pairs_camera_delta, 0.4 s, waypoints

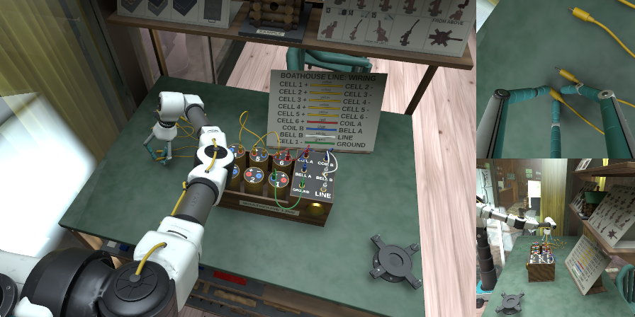R -310 -2 1260, -30 61 73, 95 13 28, 21, tips 0 -17 200, 15 9 199, -14 9 199. Base. Camera 992, -3 -62 -78

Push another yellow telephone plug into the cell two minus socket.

position x=+0 y=+2 z=+2 rotation rx=-0.1 ry=+0.1 rz=-0.1 grip=-1 thumb thumb_x=+0 thumb_y=+0 thumb_z=+0 index index_x=-2 index_y=-1 index_z=+0 middle middle_x=+1 middle_y=-1 middle_z=+0 | base forward=+0 left=+0 turn_left=+0.0
